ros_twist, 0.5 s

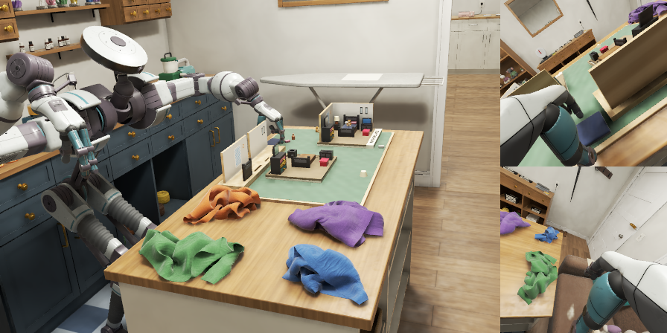R 524 -605 299, 1 1 -100, 93 -36 1, 119, tips 21 -14 152, 30 130 154, 6 130 155. L 563 470 37, 2 -1 -100, -100 1 -2, 46, tips 21 -12 153, 22 -103 155, 9 -54 93. Base. Camera 1431 -1428 670, -43 83 -34, 90 44 -7

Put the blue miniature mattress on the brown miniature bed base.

right_twist: {linear: {x: 0.000, y: 0.000, z: 0.000}, angular: {x: 0.00, y: 0.00, z: 0.00}}
right_gripper: {position: 0.119}
right_thumb: {thumb_x: 0.000, thumb_y: 0.000, thumb_z: 0.000}
right_index: {index_x: 0.000, index_y: 0.000, index_z: 0.000}
right_middle: {middle_x: 0.000, middle_y: 0.000, middle_z: 0.000}
left_twist: {linear: {x: 0.001, y: -0.001, z: -0.009}, angular: {x: 0.00, y: 0.00, z: 0.00}}
left_gripper: {position: 0.046}
left_thumb: {thumb_x: 0.000, thumb_y: 0.000, thumb_z: 0.000}
left_index: {index_x: 0.000, index_y: 0.000, index_z: 0.000}
left_middle: {middle_x: 0.000, middle_y: 0.000, middle_z: 0.000}
cmd_vel: {linear: {x: 0.000, y: 0.000}, angular: {z: 0.000}}
